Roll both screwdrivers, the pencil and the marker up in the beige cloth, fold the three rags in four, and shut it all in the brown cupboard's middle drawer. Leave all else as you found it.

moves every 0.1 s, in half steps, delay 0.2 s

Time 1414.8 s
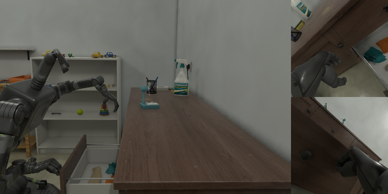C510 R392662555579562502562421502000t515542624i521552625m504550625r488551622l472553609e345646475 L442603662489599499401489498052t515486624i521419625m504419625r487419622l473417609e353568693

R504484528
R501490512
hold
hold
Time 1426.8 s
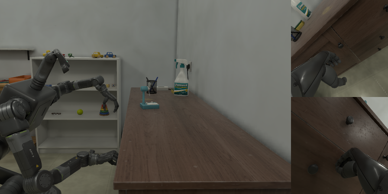C510 R474659564579562502562421502000t515541623i522552626m504550625r488550622l472553609e387644490 L442603662489599499401489498052t515486624i521419625m504419625r487419622l473417609e353568693

R497498497t500498501i500503500m500504501r499505502l499504501
R492496494t500477504i501522504m499521505r498525505l496519503
R486494487501500502500t501458502i502540502m500542503r499548502l497541498
R476490482500500506500t501451498i499543499m500549499r500548498l500540495
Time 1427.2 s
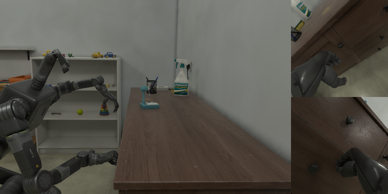C510 R473659564579562502562421502005t515536625i522558627m504556627r487558624l470559611e387644489 L442603662489599499401489498052t515486624i521419625m504419625r487419622l473417609e353568693

R469488473500500508500r502532495l503530491
R462486469500500508500t500483496i498520495m500518496r501513496l503514493e481500464
R459486466500500508500l502507496e481498462
R457486465498500509500e479498462
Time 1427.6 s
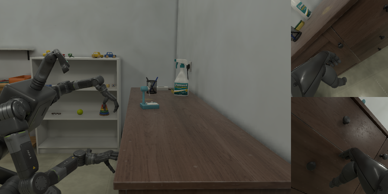C510 R467657558575566502566425502096t516489623i521602626m504605626r487606622l472601604e383645484 L442603662489599499401489498052t515486624i521419625m504419625r487419622l473417609e353568693

R458486464499500511500e477498463
R458486464499500511500e477498465
R458484464501500510500e477496465
R457484465500500508500e476494465
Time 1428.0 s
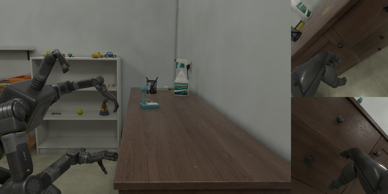C510 R460655553571570502570429502096t516488623i521604625m504606625r487606621l472603603e379644476 L442603662489599499401489498052t515486624i521419625m504419625r487419622l473417609e353568693

R457486467500500508500e476492465
R457486465498500509500e476492467
R459486466501500510500e478492467
R458486464501500510500e478490467
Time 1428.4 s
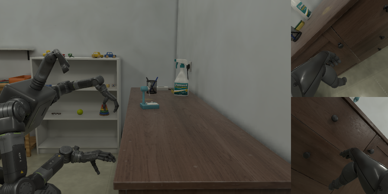C510 R450652545566575502575434503096t516488623i521604625m504606625r487607621l472603603e374643469 L442603662489599499401489498052t515486624i521419625m504419625r487419622l473417609e353568693

R459486466501500510500e478488467
R457486465498500509500e479488469
R460486468498500509500e479488471
R464488469498500509500e482488472
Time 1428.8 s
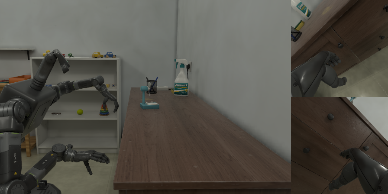C510 R442650538561579502579439503096t516488623i521604625m504606625r487607621l472603603e370640462 L442603662489599499401489498052t515486624i521419625m504419625r487419622l473417609e353568693

R472490475e486488479
R479492483501500504500
R487496491
hold
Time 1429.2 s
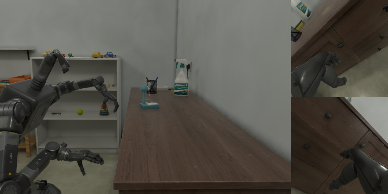C510 R437649534558582502582442503096t516488623i521604625m504606625r487607621l472603603e366638458 L442603662489599499401489498052t515486624i521419625m504419625r487419622l473417609e353568693

hold
R499498498
hold
hold
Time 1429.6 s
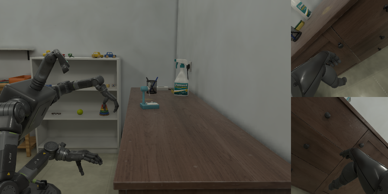C510 R437649534558582502582442503096t516488623i521604625m504606625r487607621l472603603e366638457 L442603662489599499401489498052t515486624i521419625m504419625r487419622l473417609e353568693

hold
hold
hold
hold
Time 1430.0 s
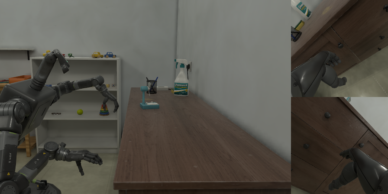C510 R437649534558582502582442503096t516488623i521604625m504606625r487607621l472603603e366638457 L442603662489599499401489498052t515486624i521419625m504419625r487419622l473417609e353568693

hold
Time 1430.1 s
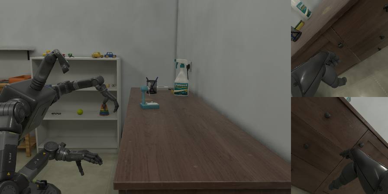C510 R437649534558582502582442503096t516488623i521604625m504606625r487607621l472603603e366638457 L442603662489599499401489498052t515486624i521419625m504419625r487419622l473417609e353568693

hold
hold
hold
hold
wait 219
done
